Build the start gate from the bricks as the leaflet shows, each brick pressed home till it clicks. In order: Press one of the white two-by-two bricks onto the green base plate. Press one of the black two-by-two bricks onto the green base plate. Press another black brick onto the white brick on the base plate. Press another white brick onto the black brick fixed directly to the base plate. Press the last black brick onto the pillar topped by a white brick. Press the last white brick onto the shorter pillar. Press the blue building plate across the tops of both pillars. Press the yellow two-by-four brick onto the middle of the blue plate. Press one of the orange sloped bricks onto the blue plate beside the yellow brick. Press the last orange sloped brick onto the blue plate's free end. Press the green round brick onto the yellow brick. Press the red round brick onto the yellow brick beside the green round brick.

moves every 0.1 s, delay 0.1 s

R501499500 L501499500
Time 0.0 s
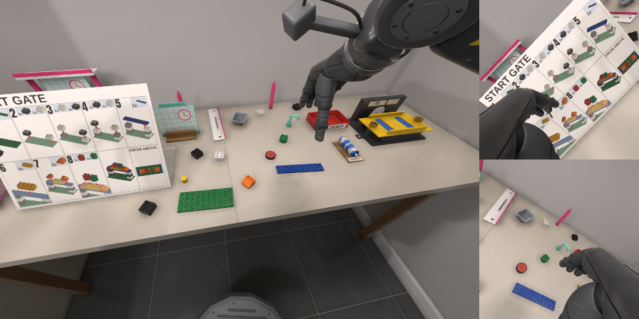C547 R536548324500600500503500600096t515488623i521606624m504606625r487607622l472604602e607525277 L379555292500600500497500400096t515512623i521394624m504394625r487393622l472396602e366538198

R501497499 L501497499
R501492498e499497500 L501492499e501490497
R501486498501500500500e498492499 L501485498501500500500e501482495
R501480498e498486497 L501479498e500475494
R501475498e497481496 L501475497e498474497
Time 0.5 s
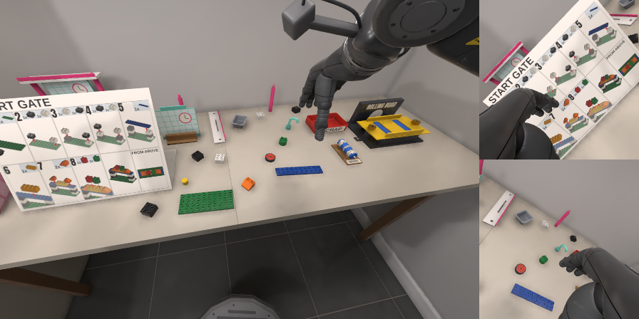C546 R536547325500600501503499600096t515488623i521606624m504606625r487607622l472604602e606527278 L379555293500600501497501400096t515512623i521394624m504394625r487393622l472396602e366538199

R501471498e496477495 L501471498e497472499
R501470499e497475495 L501470500e497472500
R501474500e497476494 L501473501e498473500
R501479501e498480496 L501478500e498478500
R501479501e498480496 L501478500e498479499
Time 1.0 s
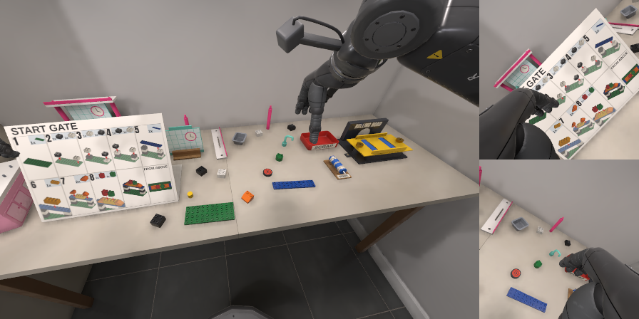C543 R536548332500600501504499600096t515488623i521606624m504606625r487607622l472604602e605530284 L379556301500600501496501400096t515512623i521394624m504394625r487393622l472396602e366539206

R501479500e498480496 L501478501e498478499
R501480500e499480496 L501480501e498478500
R501479500e499479496 L502478500e498477500
R501477501e499477496 L502477500e498476499
R502475501e498476496 L501474500e498474500
